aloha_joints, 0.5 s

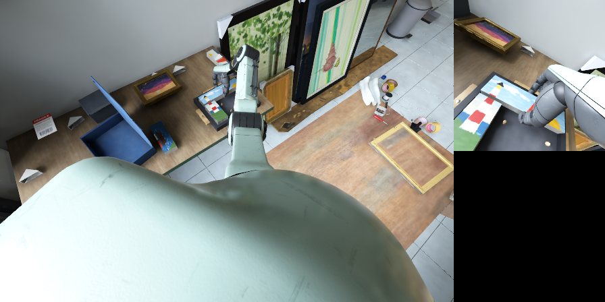R joints -31 47 44 29 -72 -40, 628 468 51, -20 0 -98, 33 94 -7, 32, tips 19 21 149, 19 88 150, 8 54 76, -13 52 67. Torso joints 686. Base. Camera 80 36 799, 35 25 -90, 58 -81 0
[-0.545, 0.828, 0.771, 0.509, -1.262, -0.700, 0.27, 0.019, 0.021, 0.149, 0.019, 0.088, 0.150, 0.008, 0.054, 0.076, -0.013, 0.052, 0.067, 0.686, 0.000, 0.000, 0.000]

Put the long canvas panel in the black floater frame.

[-0.536, 0.795, 0.901, 0.499, -1.351, -0.660, 0.33, 0.019, 0.015, 0.149, 0.019, 0.095, 0.150, 0.008, 0.053, 0.080, -0.013, 0.050, 0.071, 0.686, 0.000, 0.000, 0.000]
